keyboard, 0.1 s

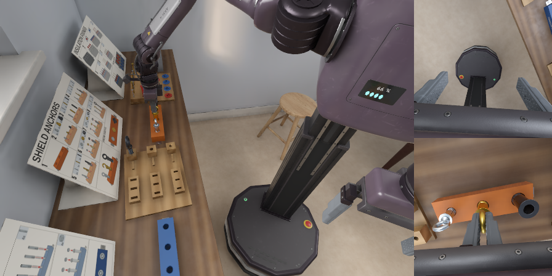R -200 629 724, -1 100 0, -11 0 99, 8. L 275 345 121, 0 100 0, -92 0 39, 110. Base. Camera 730, 4 75 67, 100 -5 0

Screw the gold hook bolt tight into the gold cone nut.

R> f2 e4 x8
